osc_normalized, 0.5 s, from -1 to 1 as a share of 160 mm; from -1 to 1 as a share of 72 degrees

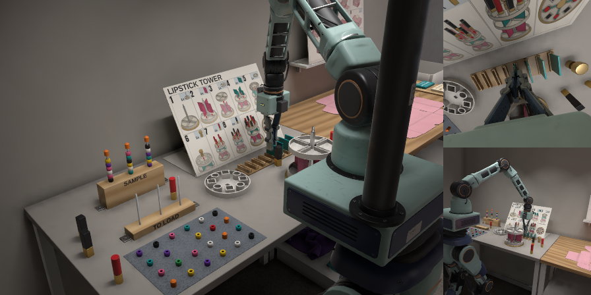R 515 -253 795, 0 1 -100, -1 -100 -1, 3. Base. Camera -368 711 1408, 69 -58 -43, -65 -76 -3

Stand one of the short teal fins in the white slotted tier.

[-0.012, -0.001, 0.295, 0.000, 0.000, 0.000, 1.00, 0.000, 0.000, 0.000]
